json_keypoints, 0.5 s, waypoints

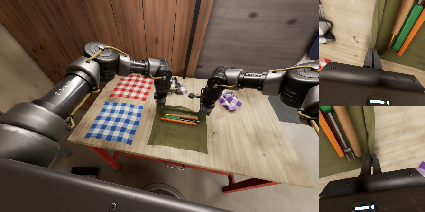R 599 -151 856, 15 0 -99, 99 0 15, 7. L 607 87 864, 15 0 -99, -99 -1 -15, 2. Base. Camera 126 14 1447, 63 12 -77, 18 -98 0
{"right": {"points": [580.8, -150.9, 974.7, 586.2, -151.5, 854.1, 612.5, -151.4, 858.2]}, "left": {"points": [589.3, 86.3, 982.5, 596.1, 86.5, 862.2, 617.9, 86.7, 865.5]}, "base": [0.0, 0.0, 0.000]}

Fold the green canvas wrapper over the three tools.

{"right": {"points": [544.9, -151.4, 982.0, 568.5, -151.9, 863.6, 593.9, -151.8, 871.6]}, "left": {"points": [547.2, 85.8, 992.5, 573.4, 86.2, 875.0, 592.5, 86.3, 881.0]}, "base": [-0.1, 0.0, 0.000]}
